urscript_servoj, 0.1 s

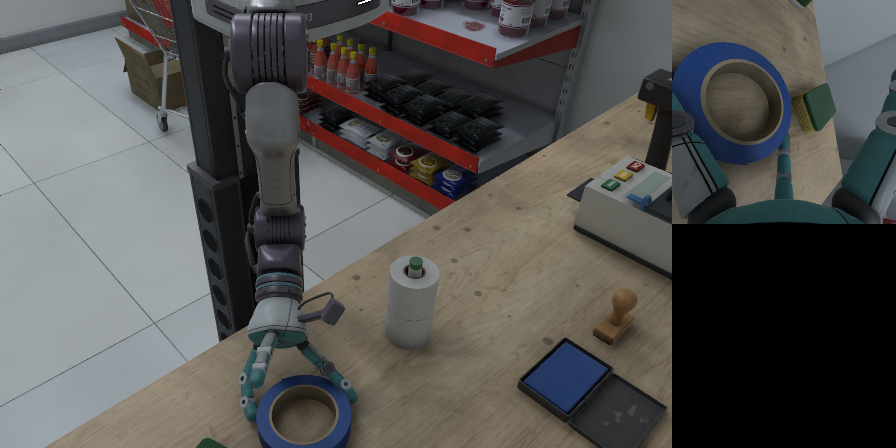R joints 40 109 71 -62 69, 450 -326 40, 68 -57 -45, -47 -82 33, 119, tips 0 -94 106, 81 47 107, -33 19 124. Torso joints 941. Camera 804 -549 627, -59 53 -61, 66 75 0
servoj([0.6972, 1.8942, 1.2317, -1.0844, 1.1975])
rq_move(0)
set_thumb([0.000, -0.094, 0.106])
set_index([0.081, 0.047, 0.107])
set_middle([-0.033, 0.019, 0.124])
set_torso([0.941])

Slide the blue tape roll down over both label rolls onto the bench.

rq_move(8)
set_thumb([0.000, -0.092, 0.108])
set_middle([-0.014, 0.008, 0.119])
